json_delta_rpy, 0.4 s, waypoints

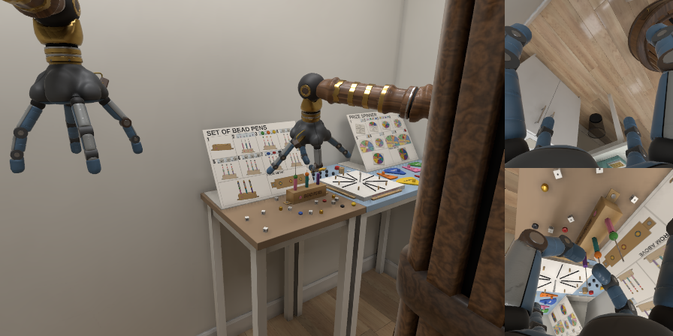R 555 -84 940, 24 -16 -96, 95 -16 26, 21, tips 0 -21 162, 143 0 160, 0 20 163, -146 0 158. L 419 573 1090, 0 0 -100, 26 -97 0, 195, tips 0 110 179, 110 0 179, 0 -110 179, -110 0 179. Base. Camera -261 470 1225, 89 -37 -28, -39 -92 -2

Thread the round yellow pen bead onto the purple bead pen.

{"right": {"position": {"x": -16.1, "y": -63.2, "z": 1.4}, "rotation": {"roll": 6.9, "pitch": 3.0, "yaw": -5.9}, "thumb": {"thumb_x": 0.0, "thumb_y": 0.0, "thumb_z": -0.1}, "index": {"index_x": 3.3, "index_y": 0.0, "index_z": -3.3}, "middle": {"middle_x": 0.0, "middle_y": 0.2, "middle_z": -0.1}, "ring": {"ring_x": 0.0, "ring_y": 0.0, "ring_z": 0.1}}, "left": {"position": {"x": 0.1, "y": -0.8, "z": 0.5}, "rotation": {"roll": 0.1, "pitch": 0.0, "yaw": 0.0}}}
